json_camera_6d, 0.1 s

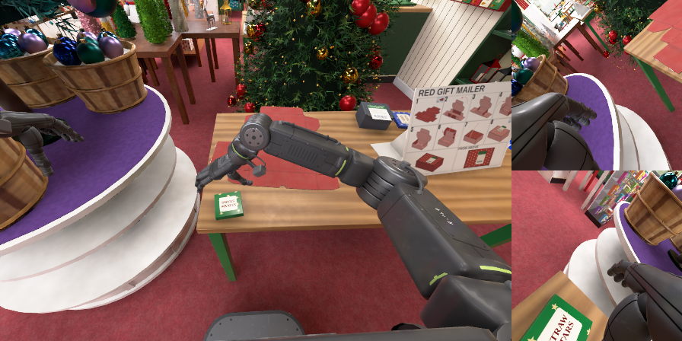R -86 51 541, 3 67 74, -99 12 -7, 81, tips 12 -31 89, 18 110 90, 3 111 91, -11 111 88, -26 106 69. L -399 -36 397, 0 66 75, 5 75 -66, 81, tips 13 10 103, 18 -89 104, 3 -90 105, -11 -90 102, -24 -88 86. Base. Head -3 49. Camera 541, 0 -66 -75
{"right": {"position": [-0.086, 0.051, 0.541], "rotation": [0.133, 0.736, -0.664, -0.991, 0.116, -0.070], "gripper": 0.081, "thumb": [0.012, -0.031, 0.089], "index": [0.018, 0.110, 0.090], "middle": [0.003, 0.111, 0.091], "ring": [-0.011, 0.111, 0.088], "little": [-0.026, 0.106, 0.069]}, "left": {"position": [-0.399, -0.036, 0.397], "rotation": [0.999, -0.037, 0.031, 0.049, 0.751, -0.659], "gripper": 0.081, "thumb": [0.013, 0.010, 0.103], "index": [0.018, -0.089, 0.104], "middle": [0.003, -0.090, 0.105], "ring": [-0.011, -0.090, 0.102], "little": [-0.024, -0.088, 0.086]}, "base": [0.000, 0.000, 0.000], "head": [-0.048, 0.850]}

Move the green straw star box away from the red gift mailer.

{"right": {"position": [-0.086, 0.055, 0.542], "rotation": [0.178, 0.741, -0.647, -0.984, 0.133, -0.119], "gripper": 0.081, "thumb": [0.012, -0.032, 0.089], "index": [0.018, 0.110, 0.090], "middle": [0.003, 0.110, 0.091], "ring": [-0.011, 0.111, 0.088], "little": [-0.026, 0.106, 0.069]}, "left": {"position": [-0.399, -0.036, 0.397], "rotation": [0.999, -0.037, 0.031, 0.049, 0.751, -0.659], "gripper": 0.081, "thumb": [0.013, 0.010, 0.103], "index": [0.018, -0.089, 0.104], "middle": [0.003, -0.090, 0.105], "ring": [-0.011, -0.090, 0.102], "little": [-0.024, -0.088, 0.086]}, "base": [0.000, 0.000, 0.000], "head": [-0.048, 0.850]}
